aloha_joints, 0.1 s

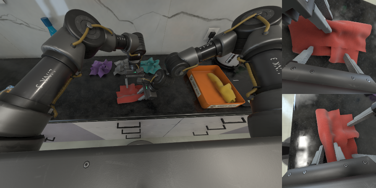R joints 102 20 -122 121 -28 -13 81, 441 -14 25, 11 53 -84, 97 13 21, 32. L joints 103 -13 -135 60 -60 54 -14, 529 12 19, -36 2 -93, -3 100 3, 100. Torso joints 687. Base. Head -3 56. Camera 121 -4 521, 56 -3 -83, -5 -100 0
[1.790, -0.231, -2.349, 1.043, -1.044, 0.937, -0.245, 0.91, 1.780, 0.356, -2.132, 2.121, -0.494, -0.235, 1.407, 0.29, 0.687, 0.000, 0.000, 0.000, -0.054, 0.979]

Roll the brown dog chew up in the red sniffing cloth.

[1.785, -0.230, -2.348, 1.044, -1.043, 0.931, -0.243, 0.91, 1.780, 0.356, -2.132, 2.120, -0.494, -0.234, 1.407, 0.29, 0.687, 0.000, 0.000, 0.000, -0.054, 0.979]
